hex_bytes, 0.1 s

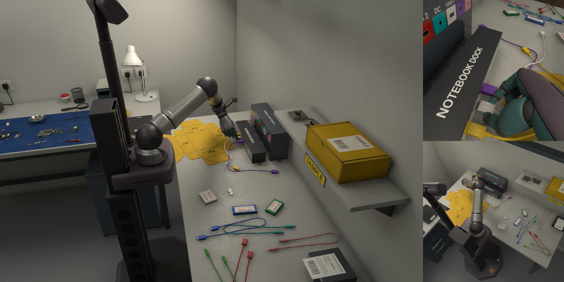R 109 928 1531, 42 91 6, 12 1 -99, 5, tips 15 33 124, 15 61 125, 6 45 63, -10 43 56, -22 41 51. Base. Camera 1819, -2 53 85, 100 4 0

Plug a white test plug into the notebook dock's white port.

7F680280A8078AC800FFF800800800800800800800800800800800800800800800800800800
